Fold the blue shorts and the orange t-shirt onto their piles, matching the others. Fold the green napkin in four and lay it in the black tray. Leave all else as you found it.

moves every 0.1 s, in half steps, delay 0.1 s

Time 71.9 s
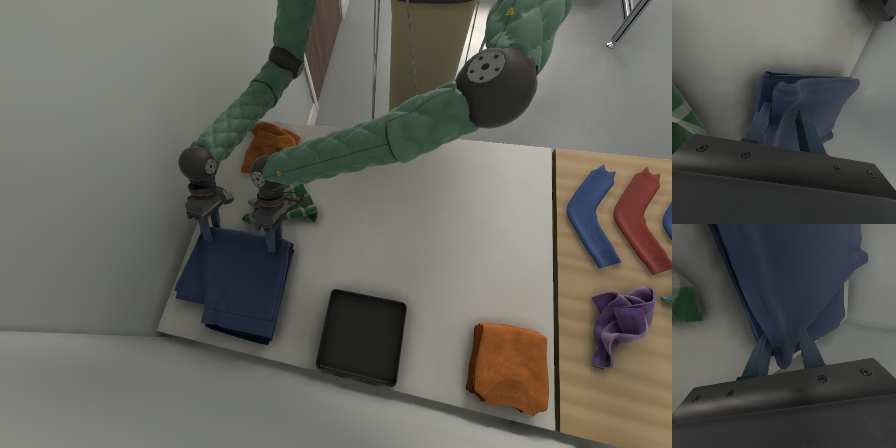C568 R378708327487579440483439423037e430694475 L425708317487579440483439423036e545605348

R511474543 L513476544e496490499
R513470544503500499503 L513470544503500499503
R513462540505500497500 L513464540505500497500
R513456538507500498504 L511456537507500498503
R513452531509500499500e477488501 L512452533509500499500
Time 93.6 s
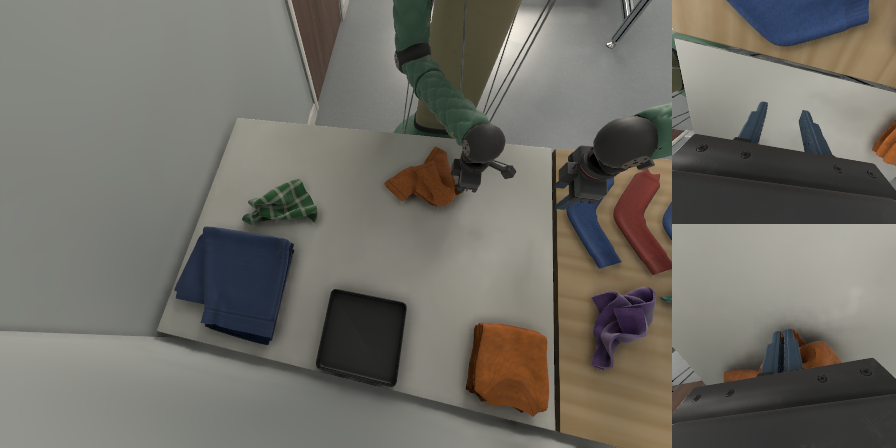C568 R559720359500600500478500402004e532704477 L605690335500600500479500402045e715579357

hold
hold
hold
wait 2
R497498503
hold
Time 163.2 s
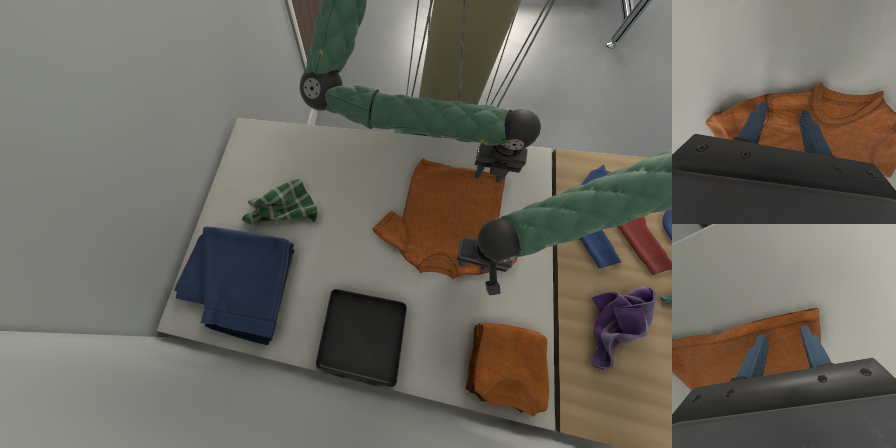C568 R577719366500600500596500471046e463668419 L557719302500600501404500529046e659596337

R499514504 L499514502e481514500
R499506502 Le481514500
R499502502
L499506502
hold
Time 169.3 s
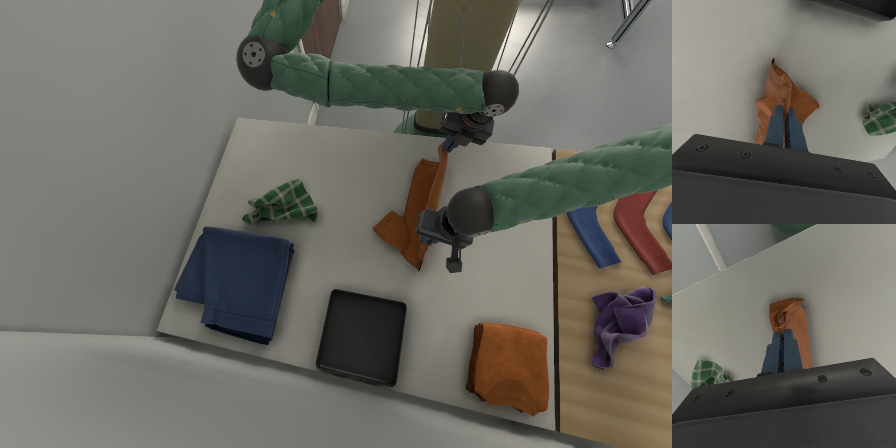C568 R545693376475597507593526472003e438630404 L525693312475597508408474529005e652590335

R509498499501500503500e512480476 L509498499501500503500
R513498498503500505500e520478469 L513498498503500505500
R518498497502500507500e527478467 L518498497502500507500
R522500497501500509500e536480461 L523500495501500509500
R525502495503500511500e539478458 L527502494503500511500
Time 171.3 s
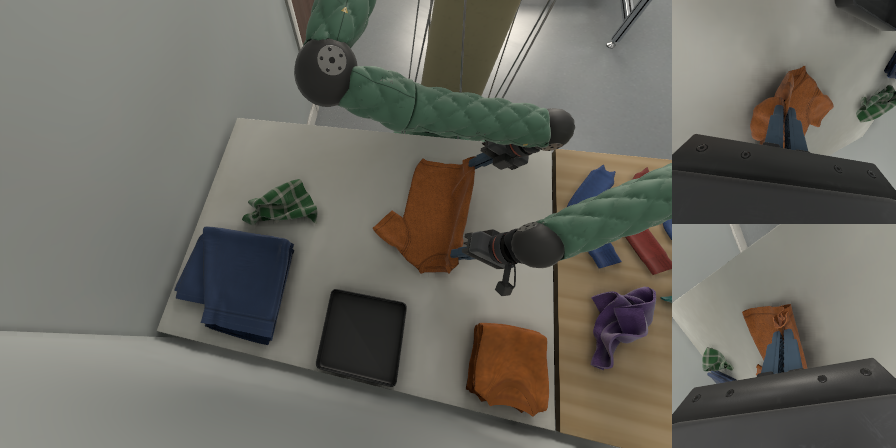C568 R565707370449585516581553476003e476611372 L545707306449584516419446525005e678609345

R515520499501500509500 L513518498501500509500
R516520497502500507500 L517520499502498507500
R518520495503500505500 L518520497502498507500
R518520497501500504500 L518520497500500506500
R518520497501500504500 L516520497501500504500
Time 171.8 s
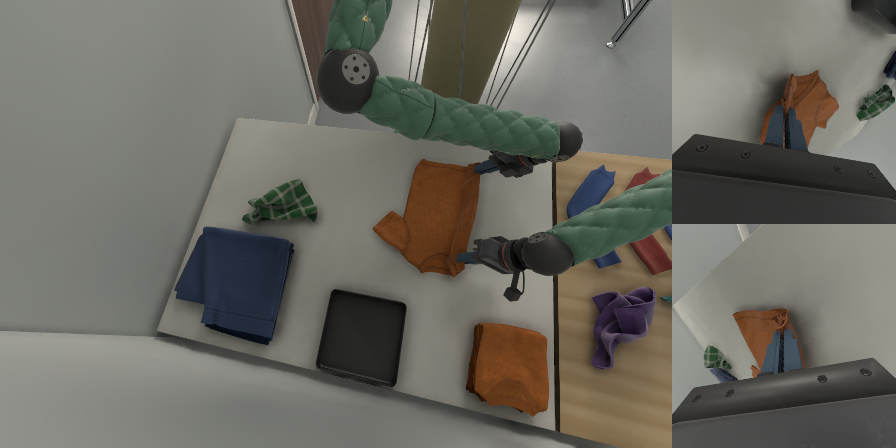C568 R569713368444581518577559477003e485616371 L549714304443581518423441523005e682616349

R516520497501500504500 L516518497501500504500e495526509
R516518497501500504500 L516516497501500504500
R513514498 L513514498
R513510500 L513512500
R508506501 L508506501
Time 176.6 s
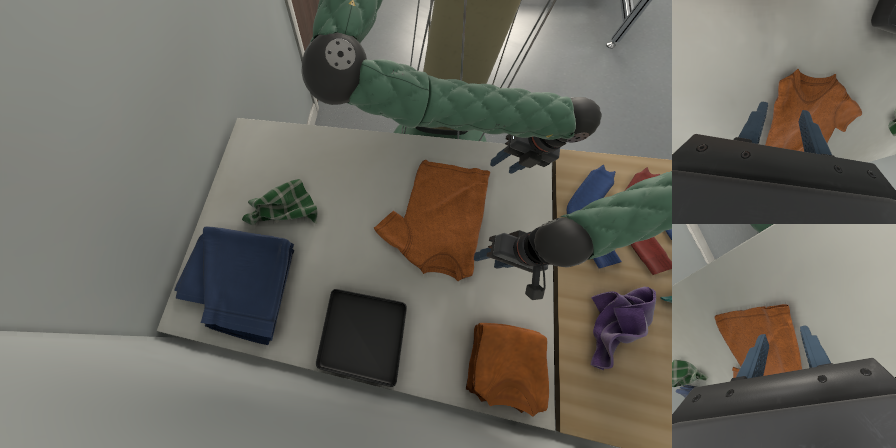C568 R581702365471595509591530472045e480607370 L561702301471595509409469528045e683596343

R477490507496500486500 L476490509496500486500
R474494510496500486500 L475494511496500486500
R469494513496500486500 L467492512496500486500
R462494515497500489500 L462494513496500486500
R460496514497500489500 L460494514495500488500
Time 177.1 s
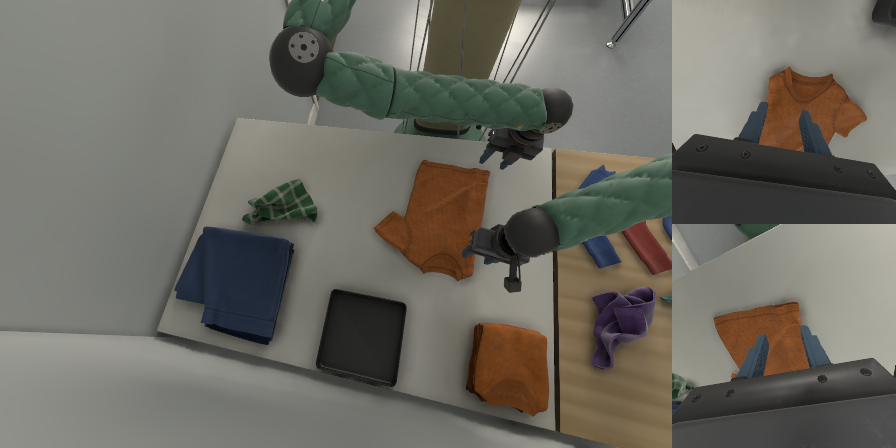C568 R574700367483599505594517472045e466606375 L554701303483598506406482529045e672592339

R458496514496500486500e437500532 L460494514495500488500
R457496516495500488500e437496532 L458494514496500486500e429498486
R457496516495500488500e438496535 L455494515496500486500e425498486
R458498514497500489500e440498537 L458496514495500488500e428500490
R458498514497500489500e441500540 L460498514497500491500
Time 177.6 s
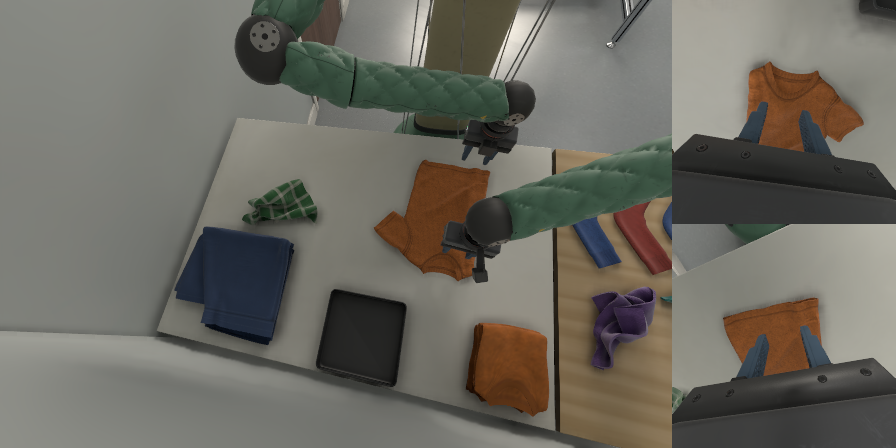C568 R563700371495600501596506471045e450606383 L543700306495600502404494529045e657589336

R462498513497500491500e446500537 L462498515499500491500
R462502513e456500532 L462500515
R462504513e464498526 L462504513499500497500
R464508514e469498524 L465508512
R465512512e469500524 L464512514
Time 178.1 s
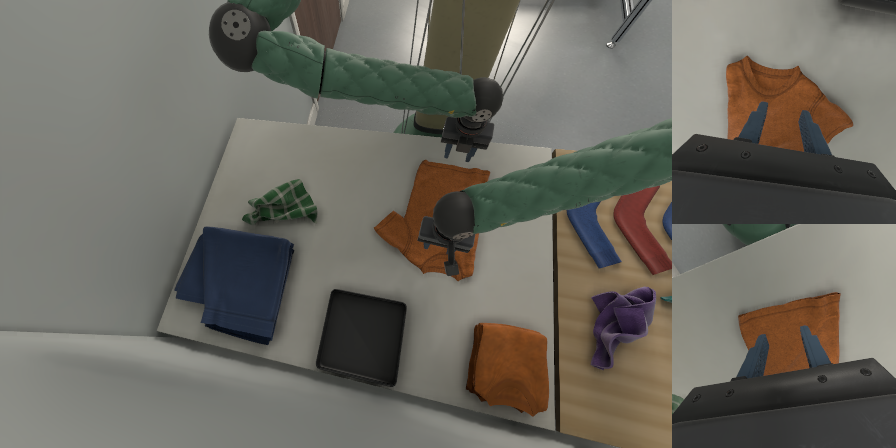C568 R553701373500600500596500471045e437605393 L533701309500600501404500529045e644589334

R467516512e474504523 L467514512
R467518512e476504522 L469516513
R472514510 L472514510
R478512510 L479512508
R485510508 L485508508
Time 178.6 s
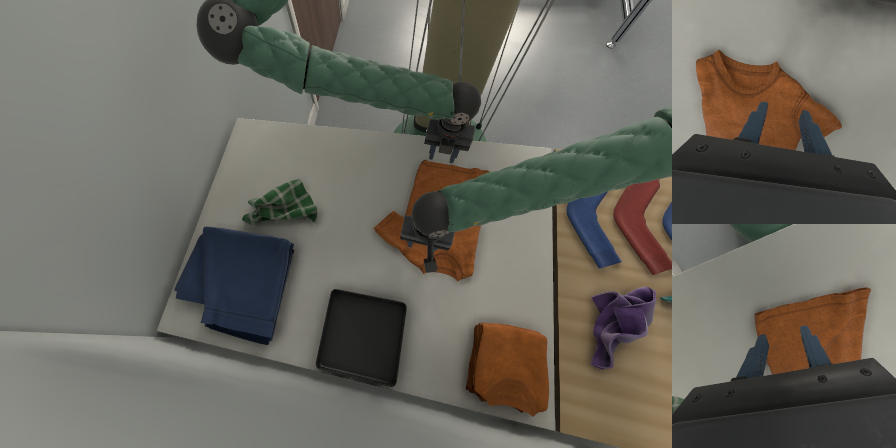C568 R543705376500600500596500471045e429605399 L523706312500600500404500529045e635593335

R492506506 L492504506
R497502503 L497502503
hold
hold
hold
hold
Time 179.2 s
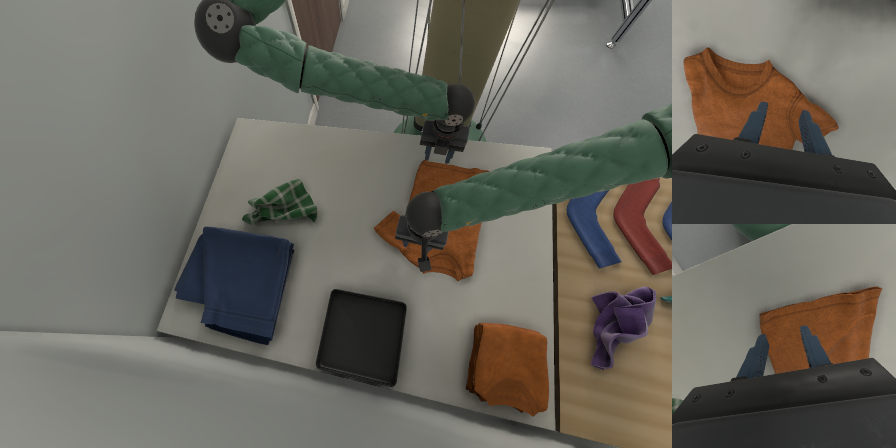C568 R541707377500600500596500471045e427606401 L521707313500600500404500529045e633595335

hold
R504498501 L506496502
R506498502
hold
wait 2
R501502503 L502502501
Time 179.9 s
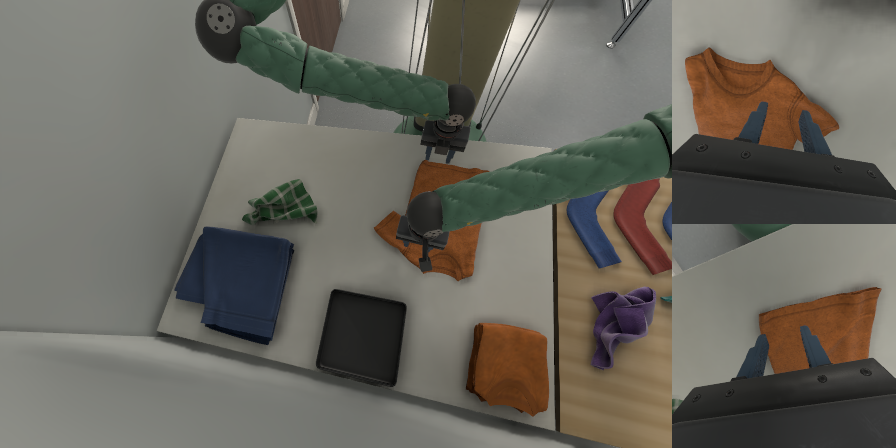C568 R542707377500600500596500471045e428606401 L522707313500600500404500529045e633595335

R502510501 L504510501
R504518501 L504518501
R506524500500502500500 L504522501
R504526499 L504526501500502500500
R504528499e510514495 L504528501e481526507
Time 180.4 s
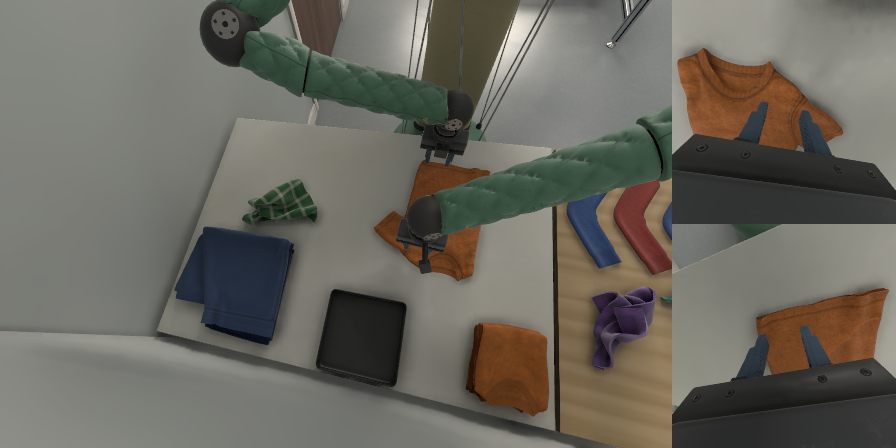C568 R542712377500600500595500470045e429609401 L522712312500600500404500529045e633597336

R506528500e513514494 L502528501e479526506
R506528500e512516495 L502526501e481528507
R504526499 L504526501e485528508
R504526499 L504524501
R504520501 L503518499
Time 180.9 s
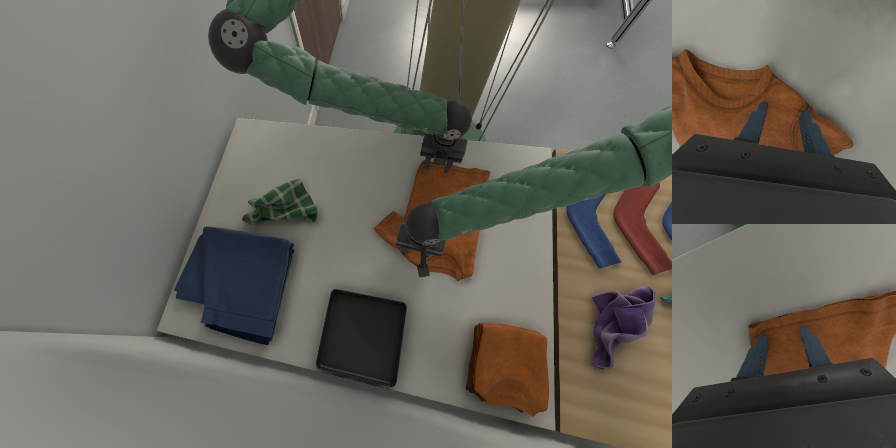C568 R543720376500600500596500470045e431613400 L523720312500600501405500530045e630602337

R504514501500502500500 L502514501
hold
hold
L503504503500502500500
hold
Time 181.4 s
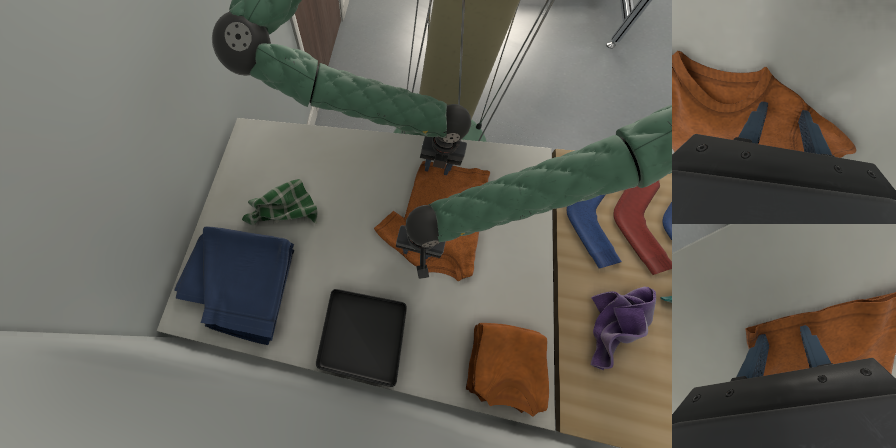C568 R543722376500600500595500470045e432615401 L522722312500600500405500530045e630603337

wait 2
R504502501500500500493 L506504502500500500493
R506502500500500500490 L508504501500500500490
R508502501 L510504501
R510502501500500500490 L510504501500500500490
R510502501500500500490 L511504499500500500490
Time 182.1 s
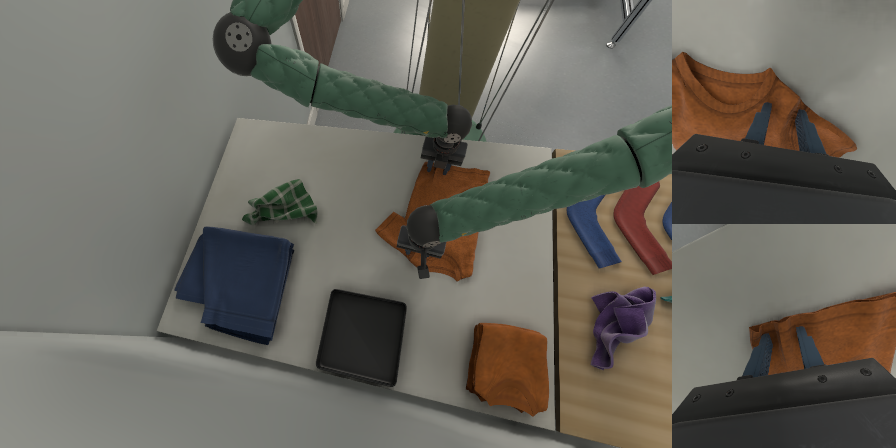C568 R544722376500600500595500470035e432615400 L523722312500600500405500531035e630603337

R508502501500500500496 L511504499500500500496
R509502499 L512504502
R509502499500500500493 L510504501500500500494
R510502501 L510504501
R508502501500500500495 L510504501500500500494
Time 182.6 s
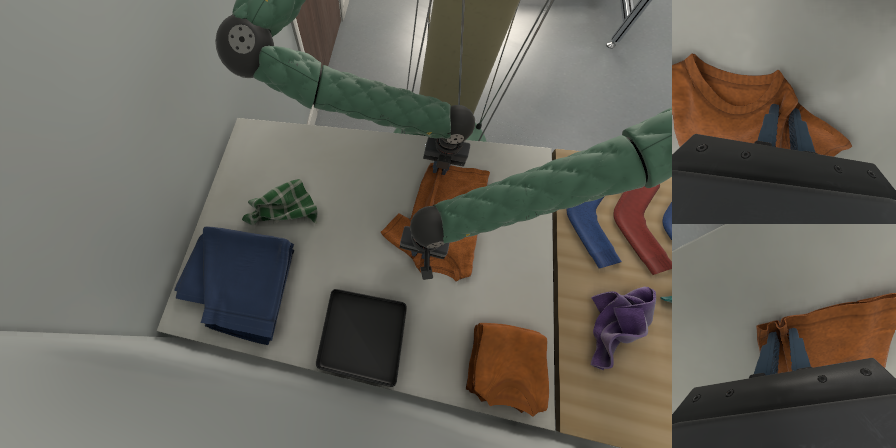C568 R545722375500600500595500469015e434615399 L525722311500600500405500531016e632603337

R508502501 L510504501
R508502501500500500496 L510504501500500500497
R509502499 L510504501
R509502499 L511504499
R508502501 L511504499
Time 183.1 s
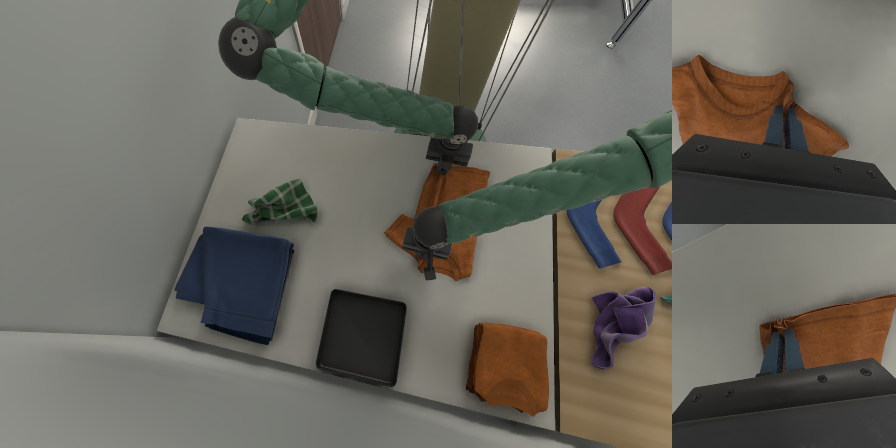C568 R547722375500600500595500469006e435616398 L526722311499600500405499531005e633603337

R508502501 L511504499
L510504501
hold
L506504502
hold
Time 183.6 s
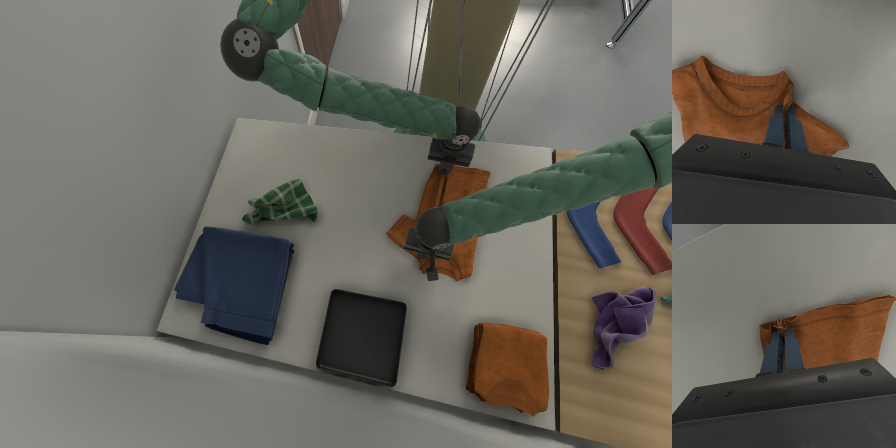C568 R548722375500600500595500469006e436616398 L527722310499600500405499531005e635603337

hold
R504498501 L506500502
R504492499e504492493 L508494501
R506484500 L510486501
R511474499 L511476499
R515470500 L513466500
R515464499 L515462499e501486496
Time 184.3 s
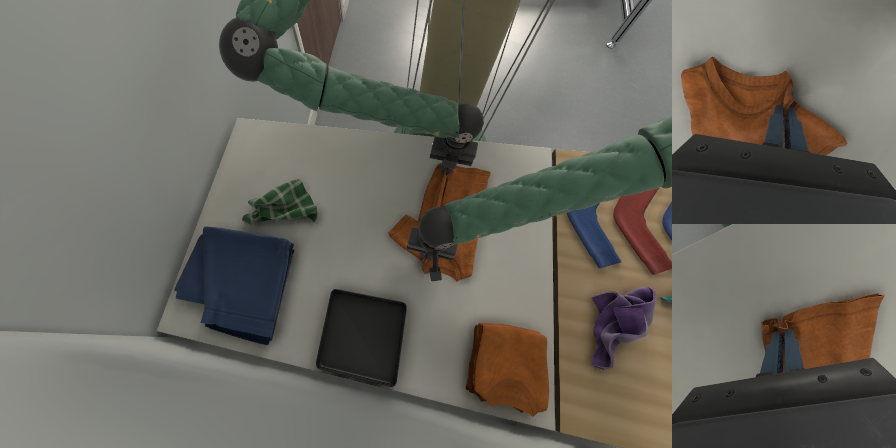C568 R550719374500600500595500469005e436615397 L529719310500600500405500531005e636602337

R517464499499500497500 L518462495499500497500
R522464497497500495500 L520462496497500495500
R525466493498500493500 L525466495499500491500
R528466492499498491500 L528464492499500491500
R530468493497498491500e505490491 L530466493499500491500
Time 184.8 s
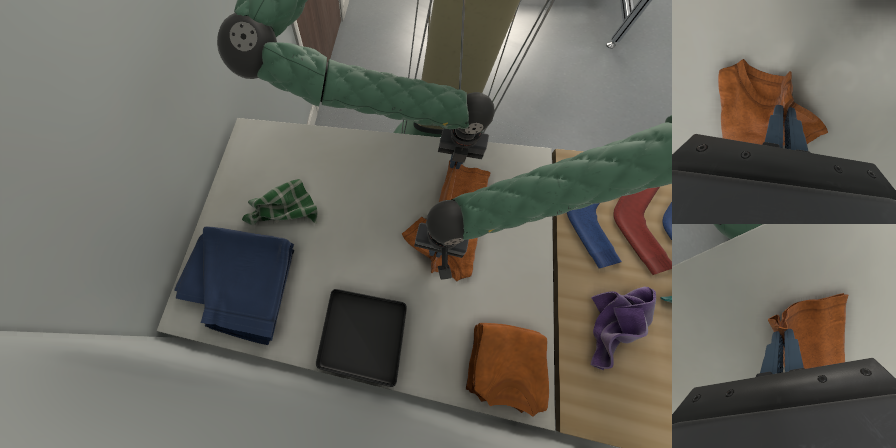C568 R555710372504600499595496470005e437612395 L534710308504600499405504531005e640594335

R532468493497500491500 L532468493497500491500
R533468494497500491500 L532468493497500491500
R532470493497500491500 L533470494497500491500e499480497
R532472493497500491500 L534472492497500491500
R534472492499500491500 L535470490497500491500
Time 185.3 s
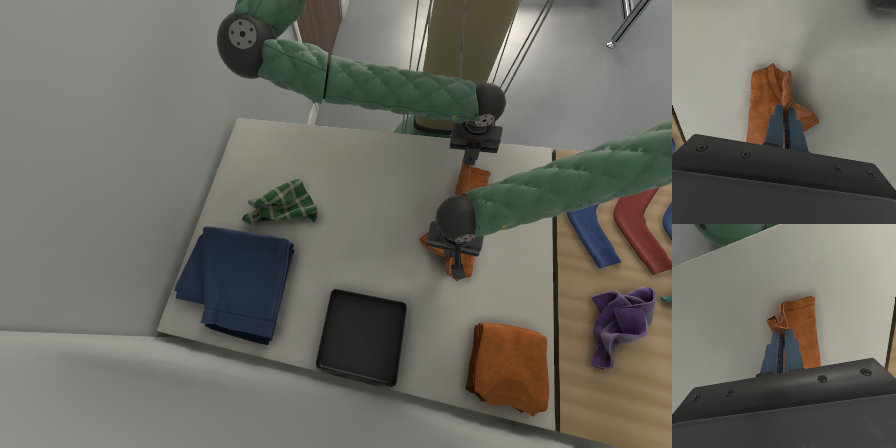C568 R562702370513599496595487470005e438610393 L542702306512599496406513530005e643587334

R536474493499500491500 L534474492499500491500
R536476493496500492500 L534474492497500491500
R534478492496500492500e514500490 L534476492497500491500
R534478492497500491500e514498490 L536478493497500491500
R530480493498500493500 L532480493498500493500
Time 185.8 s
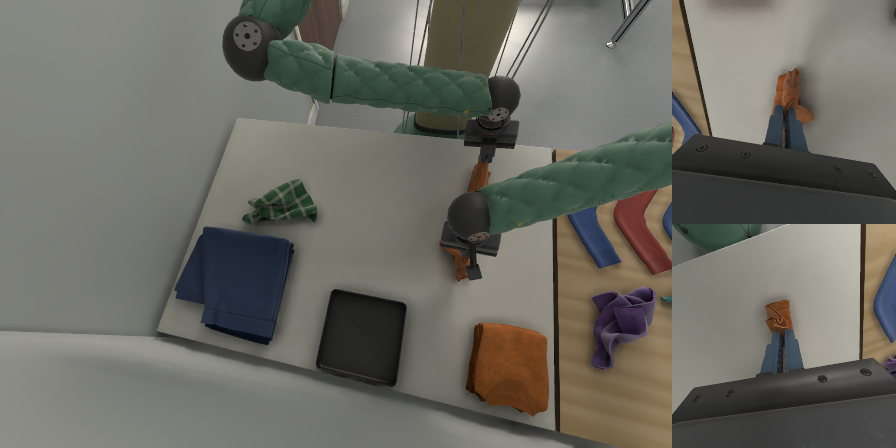C568 R571696367520598494593479471005e441610391 L551696303520598494407521530005e647581334

R527484494498500493500 L525482493498500493500
R520488496 L518486495
R513492498499500497500 L511492499499500497500
L506496500
L504496501
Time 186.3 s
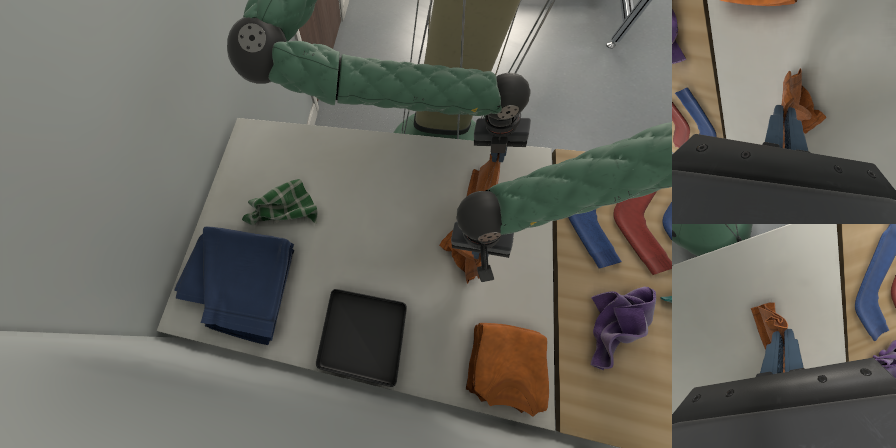C568 R577693365524597492592474471005e443610390 L556693301524597492408525530005e650577334

hold
hold
hold
hold
L499498502
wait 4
R503496503499500497500 L504496501501500498500e482504498
R508496501 L508494501499500497500e482500498
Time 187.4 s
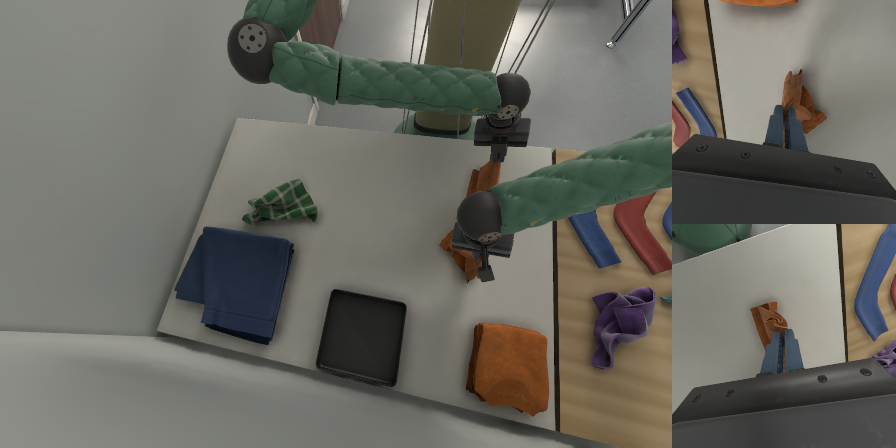C568 R577693365524597492592474471005e443610390 L556693301524597492408526530005e650577334

R513494498499500496500 L513492498497500495500e492506499
R520492498498500493500 L518492497498500493500e494508500
R524494497497500491500 L525494495499500491500e492508499
R528490492497500491500 L526488491497500491500e492500499
R529498495497500491500 L529496495497500491500e492504499
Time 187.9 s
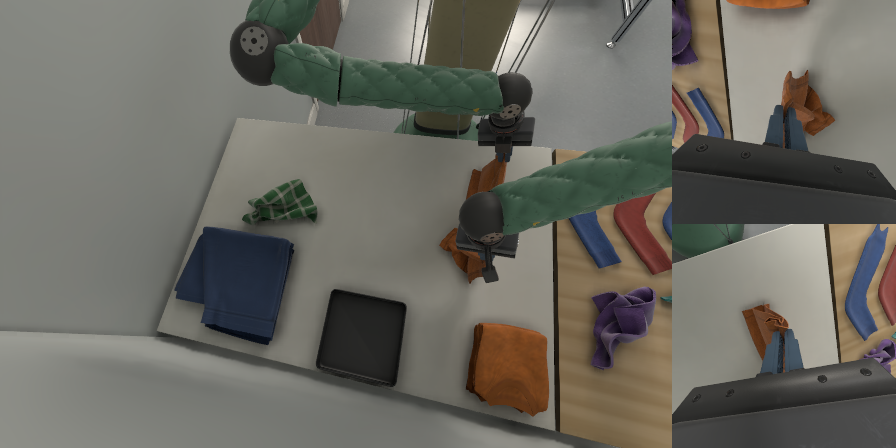C568 R580692364530595490591469472005e444612390 L560692300529595491409531529005e650575333

R530496493497500491500 L529496495497500491500e492504499
R530496493497500491500 L532496493497500491500e490506499
R531502495497500491500 L532500493497500489500e488508498
R529504495497500491500e513518500 L530502493497500489500e485508500
R525506495497500491500e510514503 L523506495497500491500
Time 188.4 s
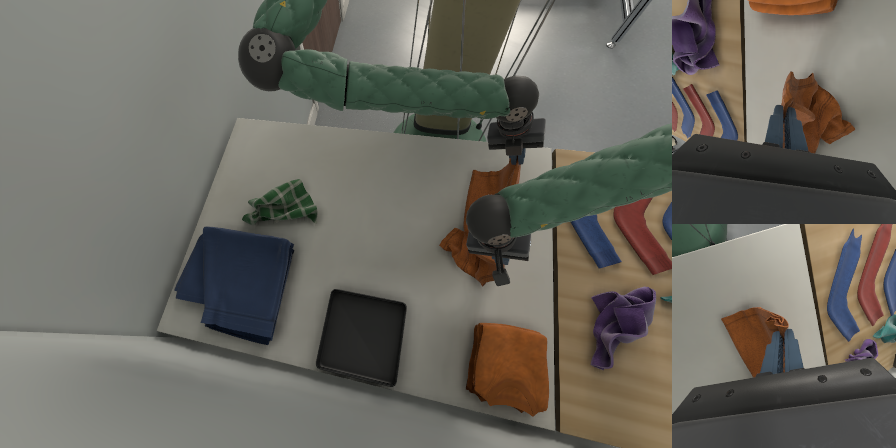C568 R588692362538592488588461472005e446617389 L568692297537592488412539528005e650573333

R514500496496500492500 L511502497496500492500
R500512506497500495500 L501510504
R487504506499500496500 L487502506499500497500
R481504508499500496500 L481504508499500497500
R476504509 L476504509499500496500
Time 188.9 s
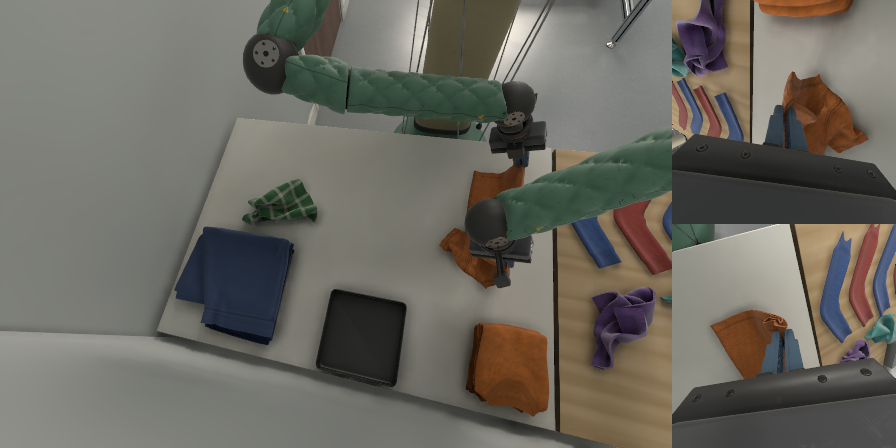C568 R591694361543589486585455473005e446620391 L570694296542590487415544527005e648574333

R474504510499500497500 L474502510
R478500510 L476500509
R483500507 L483500507498500499500
R492500506
L499498504
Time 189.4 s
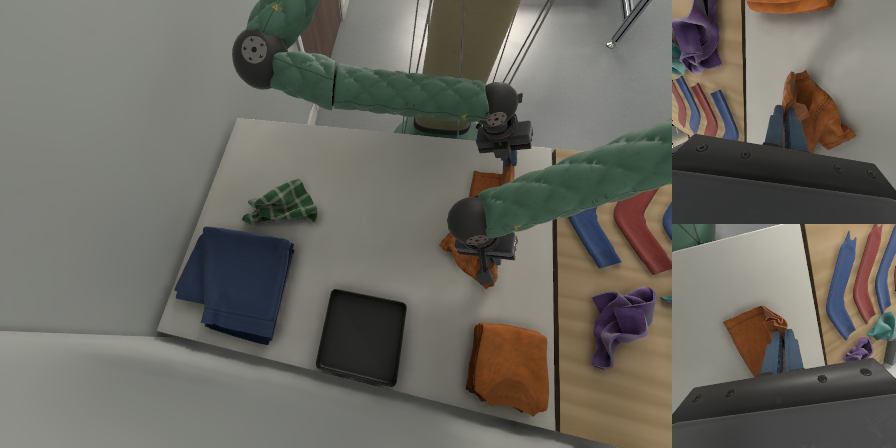C568 R584695363545588486584453474005e440620396 L564695298545588486416547527005e642576333

hold
hold
hold
hold
hold
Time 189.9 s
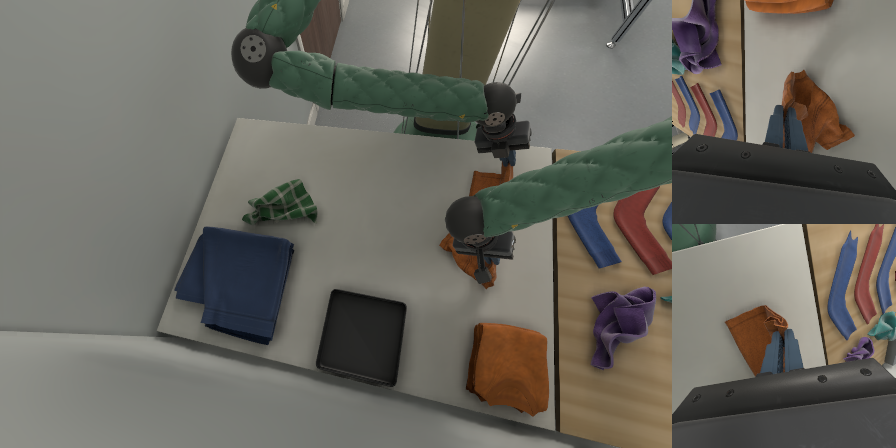C568 R584695363545588486584453474005e440620396 L563695299545588486416547527005e641576333

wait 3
R497498503 L499496504
R494498505 L494496505
R490498505499500497500 L490498505
R486498506e487492508 L486498506499500497500
R481498508 L481498508
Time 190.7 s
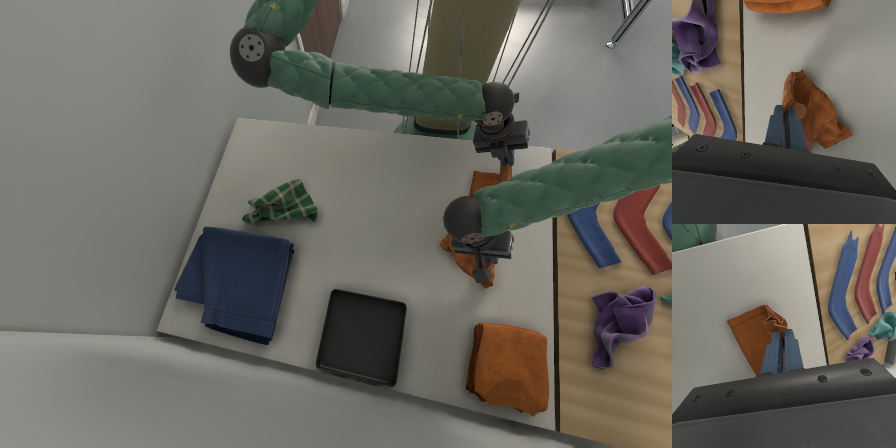C568 R583695363545588485584453474005e438620398 L562695299545588486416547527005e640576333

R480498510499500497500 L476498509499500497500
R477502512 L478502510499500497500e458514501
R475504511499500497500 L476500509499500497500e458516501
R475504511499500496500 L474502509499500497500e460522502
R475506511 L475506511499500496500e457526503
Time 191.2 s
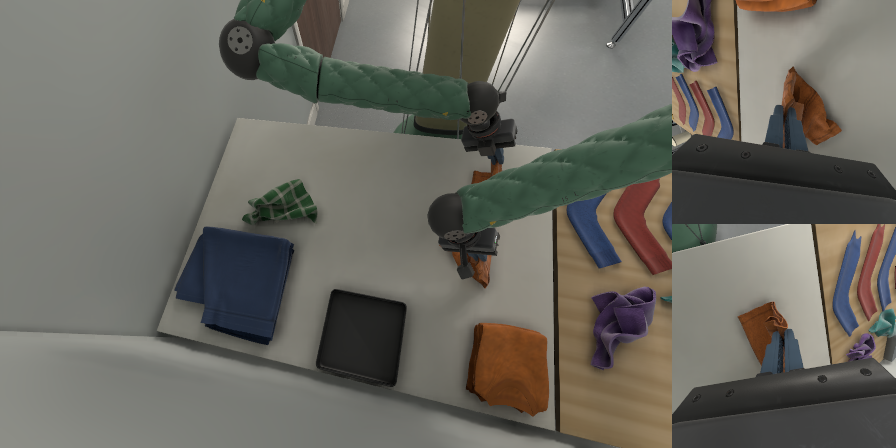C568 R577696365547587484583451474005e433619402 L556696301547587485417549526005e633576333

R477506507499500497500 L476504509
R478510510499500496500 L479508508499500497500
R477516512499500496500 L480516510499500496500
R479514508499500496500 L477514512497500495500
R479516508499500497500 L479514508
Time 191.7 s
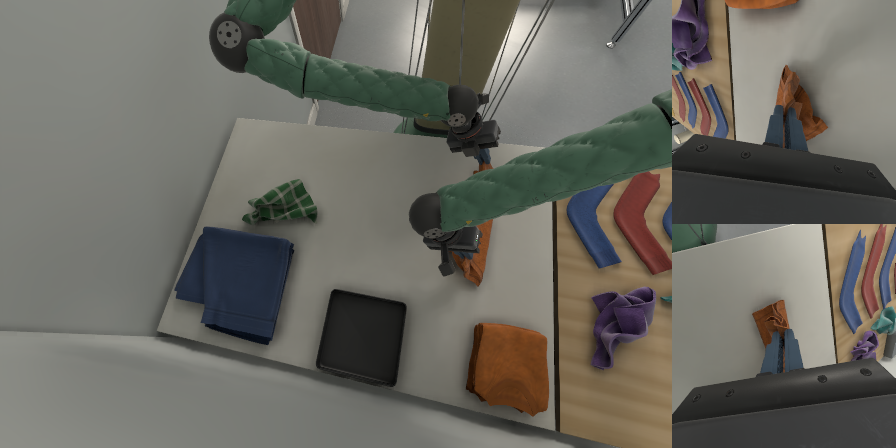C568 R570699368550585484581447474005e426620410 L549699303550585485419552526005e625580334

R480514510499500497500e484496516 L479514508499500497500
R482514511499500497500e484496516 L481514508499500497500
R481516508499500497500e484498516 L481514508499500497500
R481518508499500496500e486502519 L481516508499500497500
R481518508e486500517 L482516509499500496500
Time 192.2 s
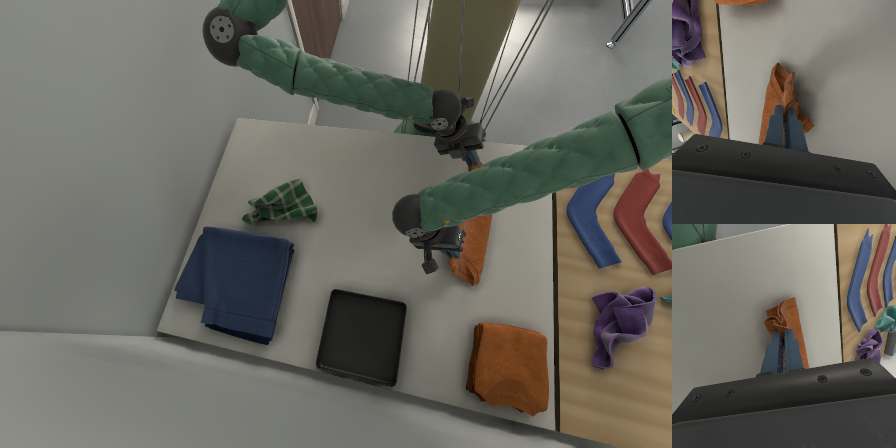C568 R564703370553583483579445475005e421621416 L543703305553583484421555525005e617585335

R481518508499500497500e487498515 L481516508
R482518509499500497500 L481518508497500497500
R482518509499500497500 L483518507497500497500
R481518508499500497500 L481518508499502497500
R481518508499500497500 L483516507499500497500
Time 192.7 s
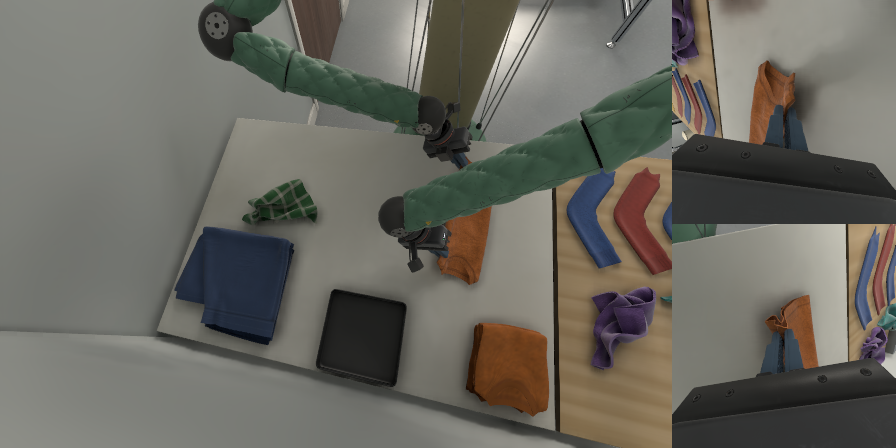C568 R558709371555581482578442475005e417622421 L538709307555581483422558525005e609590338

R485518508499500497500 L482516509499500497500
R485518508499500497500 L482518509499500497500e455528517
R482518509499500497500 L482518509499500497500e457530518
R481518508499500497500 L481516507499500497500e459534518
R482520509499500497500 L482518509
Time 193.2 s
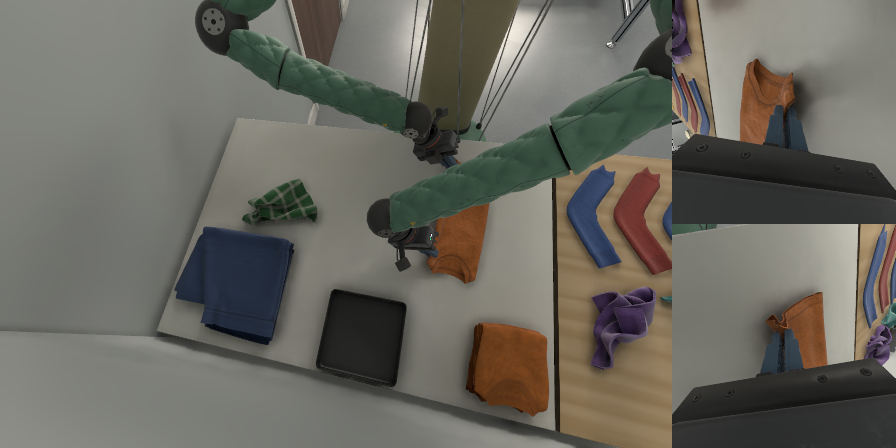C568 R554714373557580481576440476005e414623427 L533714309557580482424560524005e601594340

R483516507 L483514507
R485512508 L483512507
R487510508 L486508506498500499500
R489508507 L487508506
R494504506 L492504506
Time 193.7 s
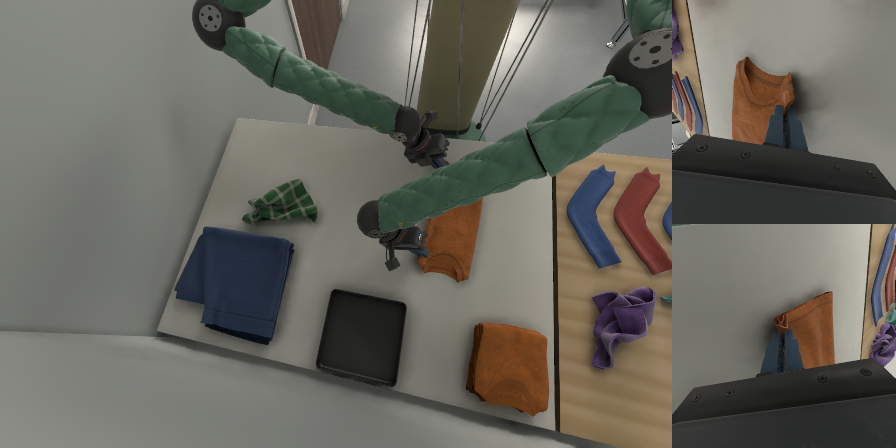C568 R548719374558579481575439476005e412623431 L527719310559579482425561524005e595599343

R496502505 L497502503
R499500504 L499500502
L501498503
hold
hold
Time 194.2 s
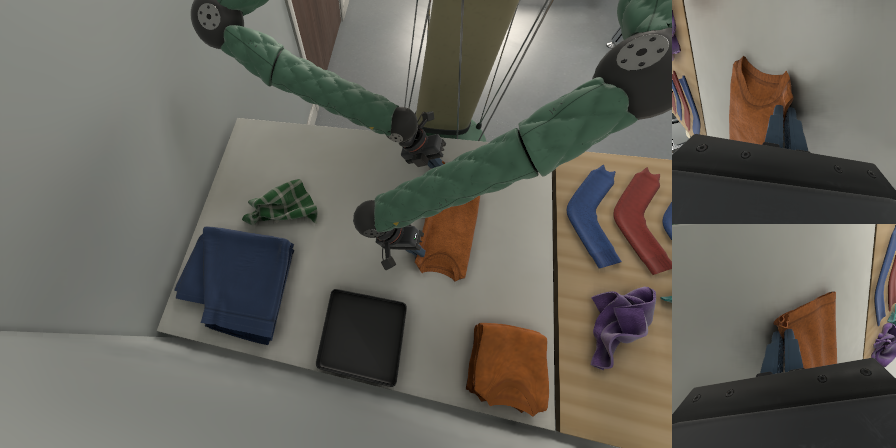C568 R546720375558579481575439476005e411623432 L526720311559579481425562524005e594601344

hold
hold
hold
R506498502 L504496501
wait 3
R504496501501500498504 L506496502500500500504
R506494502501500498510 L506494500500500500510
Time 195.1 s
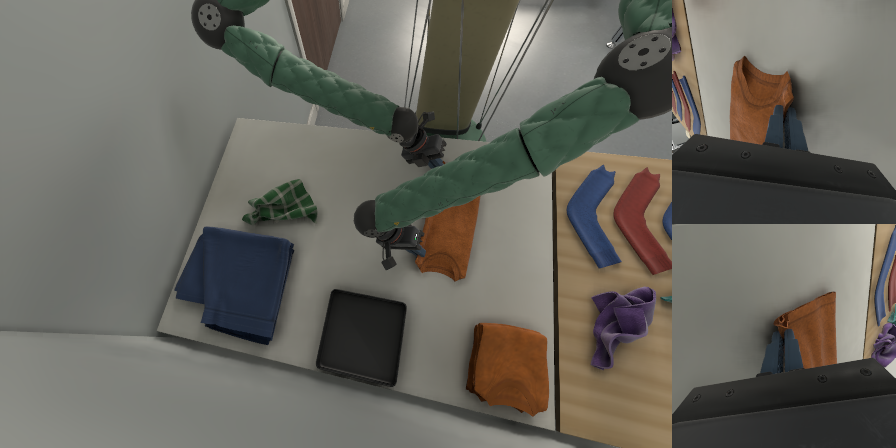C568 R547720375558579481575439476005e411623432 L526720311559579481425562524005e594601344

R508492501 L508492501
R510492501499500502516 L508492501500500500514
R508494501 L508492501
R508494502 L506494500
Re505488483 L504494501
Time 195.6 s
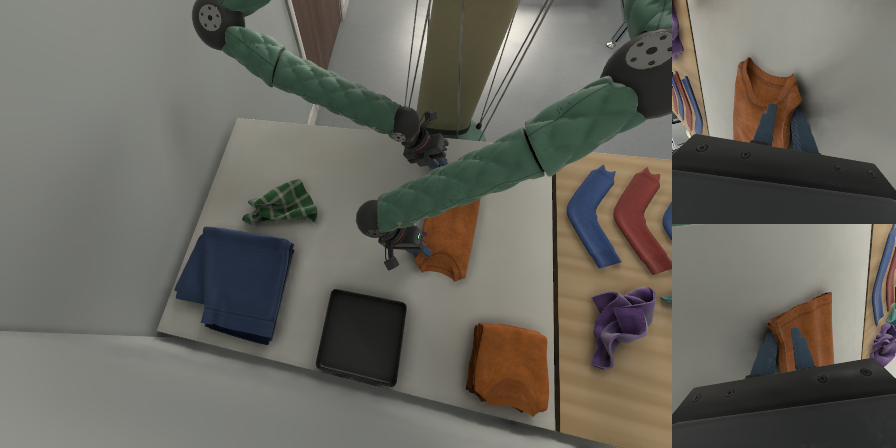C568 R548719374558579481575439476022e411623431 L527719310559579481425562524023e595600343

hold
R499496504 L497496503
R492496506 L490496505
R482496509 L482494509
R478494510 L478492510
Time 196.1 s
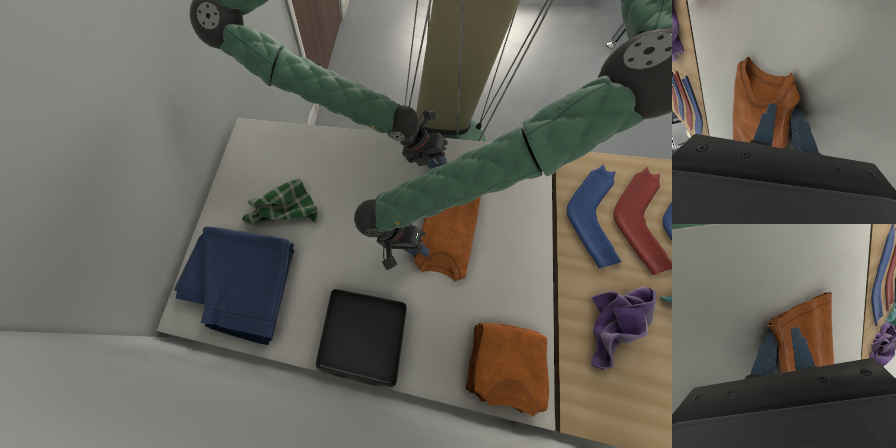C568 R547718375559579481575438476022e411622431 L526718311559579482425562524023e595600343

R475492511 L476492509e465512516
R478490510500500500504 L478490510501500503503
R481488508503500505500 L481484508503500505500
R481482508503500509507 L483480507503500509506
R485476508503500511500 L486476506503500511500
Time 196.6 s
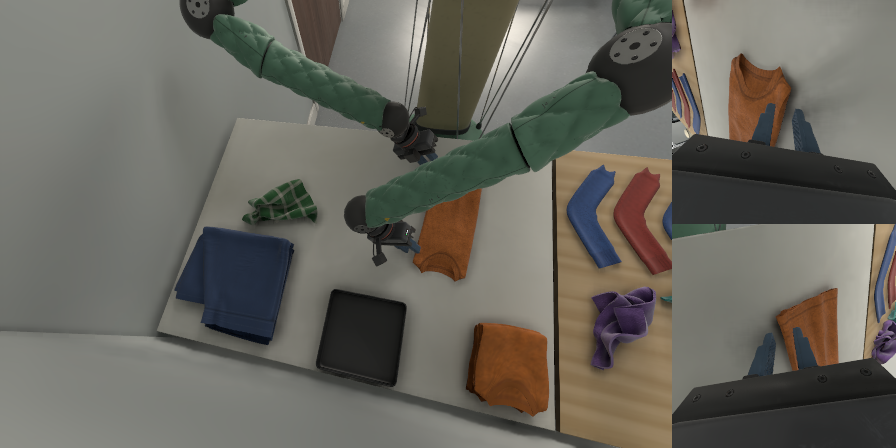C568 R541716377558579481576439476026e407617435 L520716313558580482424560524026e591599345

R489474507503500511500 L487474506503500511500
R494478505503498509500 L492476506501500509500
R496482505 L494482505
R499490504501500503500 L499490502501500503500
hold
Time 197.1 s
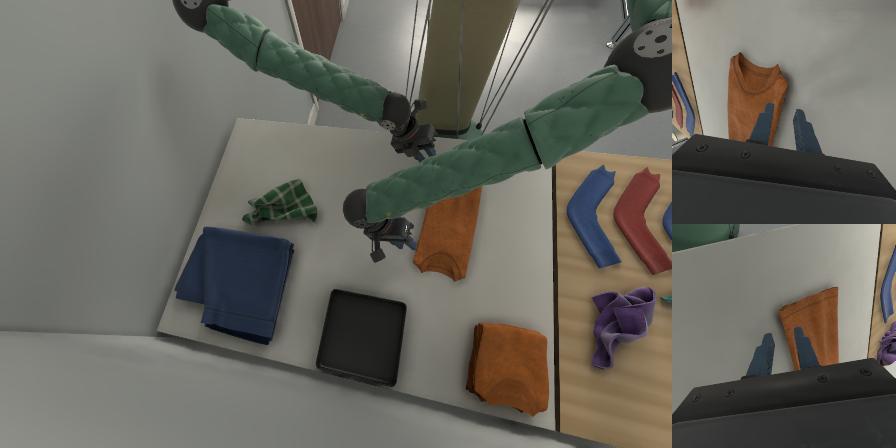C568 R537711378551584484581446475029e405613435 L516711314551585484419553526029e594596343

L504496501
R504498501
hold
hold
R501494503499498502500 L504492501499498502500
R499490502497494501500 L506488500499494502500
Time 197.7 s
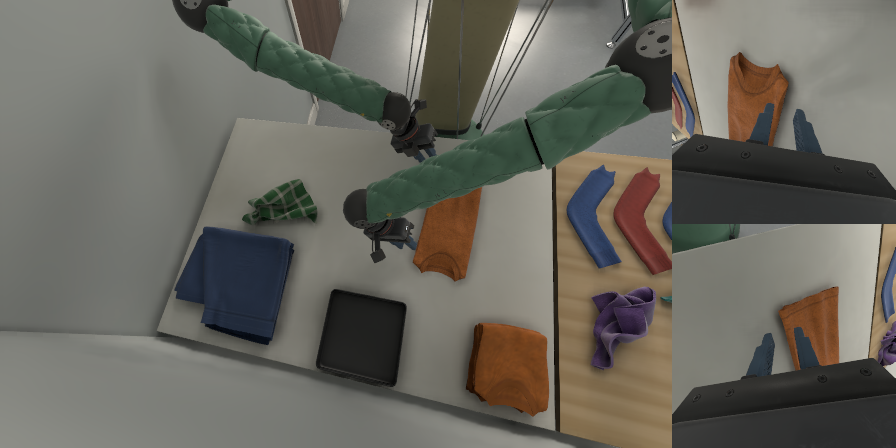C568 R537711378551585484581447474029e405613435 L517711314551585484419553526029e594596343

R497488503497492503500e498476487 L511484497499492504500
R495486503497490503500 L514480496500490506500
R493480502494486505500 L518474495500486506500
R491478501494484505500 L521472494500482506500e516494495
R490476499494482506500 L523468495499478508500
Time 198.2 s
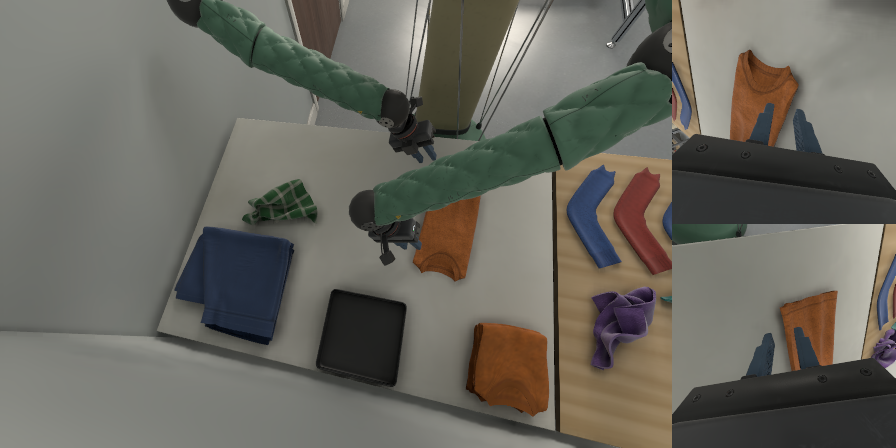C568 R535708378550585485584448484029e404608433 L519707313548587489415549518029e600593341

R488476498493478508500 L525466493499476510500
R490478497491476508500 L528470496498476512500
R494484494491476508505 L533472496498474512500
R497492491491474508500 L535478494498472512500
R498496487491474508509e513472466 L535484496499472510506
